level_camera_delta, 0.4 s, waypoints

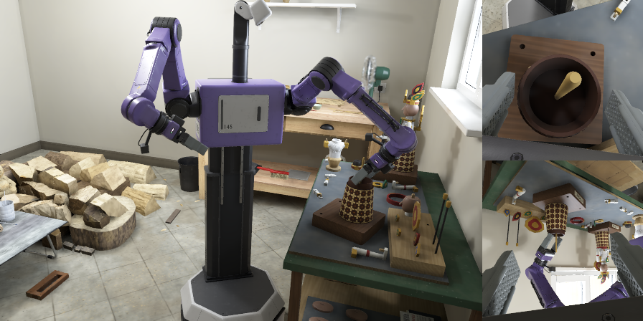R -127 370 1132, 75 60 27, -44 14 89, 94. L 461 524 1304, -41 81 41, 72 1 69, 94. Base. Camera 750, 1 34 94, 100 -3 0

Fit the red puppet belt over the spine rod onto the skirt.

R500500500 L510398489500500500500 B500500500
